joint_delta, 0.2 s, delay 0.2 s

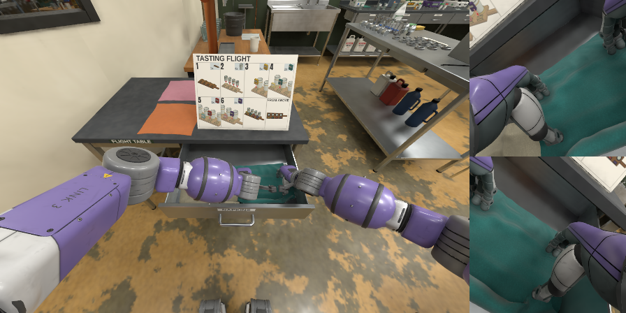R joints 59 48 -70 96 18 -47 62, 503 -205 731, 1 1 -100, 100 6 1, 69, tips 15 5 125, 21 89 125, 4 89 125, -13 89 121. L joints 87 8 -111 81 23 -68 106, 494 -47 731, 2 0 -100, -100 -7 -2, 69, tips 15 -5 124, 21 -89 125, 4 -89 125, -13 -90 121. Torso joints 449. Base. Head 0 50. Camera 155 0 1330, 64 0 -76, 0 -100 0

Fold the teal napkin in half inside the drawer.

R499499500499498501501499t500500500i500500500m500499500r500500500 L500500501500500500499499t500500500i500501500m500500500r500500500
